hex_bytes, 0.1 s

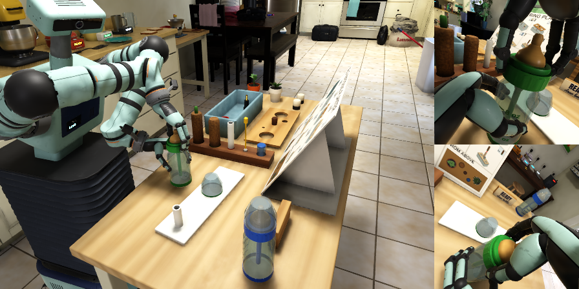R -122 400 698, 0 100 1, 63 1 -78, 51, tips 12 7 105, 18 70 105, 3 72 105. L -128 469 698, 56 51 -66, -76 0 -65, 53, tips 13 -8 104, 17 -73 105, 3 -74 105. Base. Camera 1331, -2 51 86, 100 4 0

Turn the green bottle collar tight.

7FA7FE80180180495A5FF7F47B28007FE8368017FF81B801800800800800800800867800800800800800800800800800800800800
